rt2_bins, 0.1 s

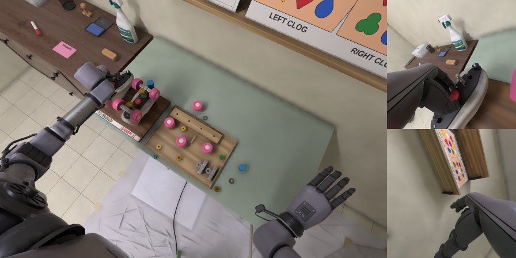R 444 -256 299, 75 -49 -44, 58 16 80, 96, tips 15 -12 123, 26 105 124, 5 106 125, -16 106 122, -40 102 103. L 424 618 137, 1 -1 -100, -56 -83 0, 18, tips 15 -31 124, 22 -66 125, 5 -61 124, -11 -41 63, -27 -38 57. Base. Head 33 69. Camera 207 30 869, 30 20 -93, 54 -84 0

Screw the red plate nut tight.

0 128 128 128 128 128 128 0 128 128 128 128 128 128 128 128 128 128 128 128 128 128 128 128 128 128 128 128 128 248 128 128 128 128 128 128 128 128 128 128 128 127 128 128 128 128 128 128 128 128
